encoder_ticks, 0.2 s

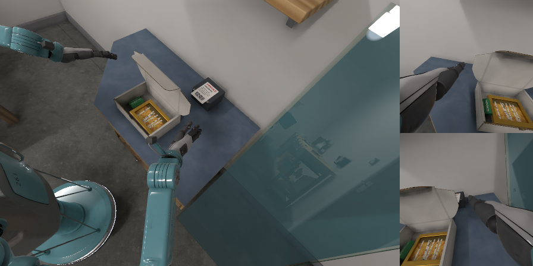R joints 75 66 -59 115 67 -47 88, 581 -208 144, 16 75 -64, 94 -30 -13, 29, tips 55 104 74, 26 143 97, 5 153 102. L joints 82 64 -68 128 51 -56 112, 545 161 150, 21 -72 -65, -92 -38 12, 29, tips 56 -104 74, 27 -144 97, 4 -153 102. Torso joints 208. Base. Camera 385 -418 735, 42 22 -88, 70 -69 16
2901,2799,1374,3353,2806,1510,3053,29,55,104,74,26,143,97,5,153,102,2986,2781,1275,3505,2627,1415,3326,29,56,-104,74,27,-144,97,4,-153,102,208,0,0,2048

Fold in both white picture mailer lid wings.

2931,2716,1365,3212,2892,1515,2904,30,55,104,74,26,144,97,4,153,102,3023,2711,1239,3289,2790,1526,3091,29,56,-103,75,27,-143,97,4,-153,102,208,0,0,2048
